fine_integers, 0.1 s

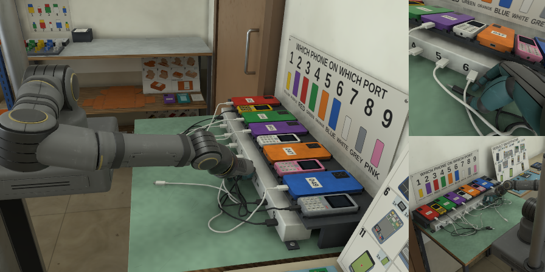R 488 -93 13, -1 53 -85, 100 2 0, 7, tips 13 25 104, 13 53 105, 5 36 62. Base. Camera 297 -776 502, 14 88 -46, 99 -15 1
48813,-9308,1310,-18866,-19211,-5394,692,1288,2526,10421,1296,5320,10512,516,3636,6221,0,0,0

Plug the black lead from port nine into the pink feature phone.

48670,-9346,1257,-18868,-19219,-5386,944,1269,2366,10429,1274,5478,10530,512,3638,6223,-8,-18,-5
